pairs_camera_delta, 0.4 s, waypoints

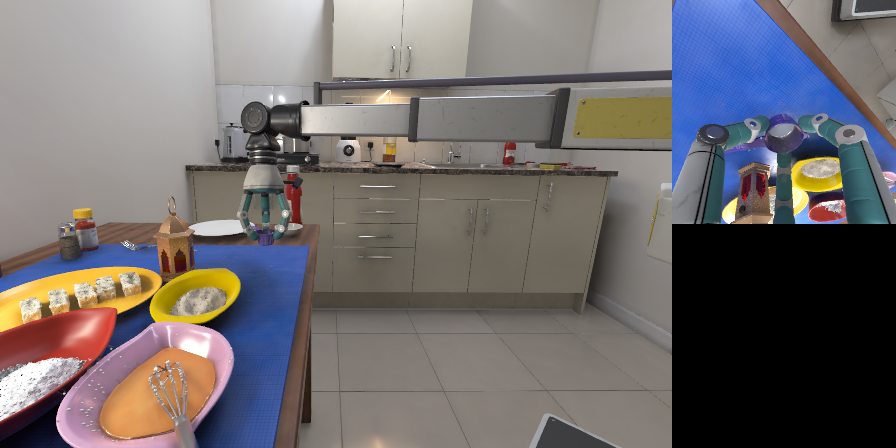R -156 20 745, 3 100 3, 18 3 -98, 38, tips 0 -27 146, 23 13 147, -23 14 146. Camera 278, 2 -97 -23

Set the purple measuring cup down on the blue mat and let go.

position x=+8 y=-17 z=+72 rotation rx=+0.2 ry=+0.0 rz=+0.0 grip=-15 thumb thumb_x=+0 thumb_y=+4 thumb_z=-1 index index_x=-4 index_y=-2 index_z=-2 middle middle_x=+3 middle_y=-3 middle_z=-1
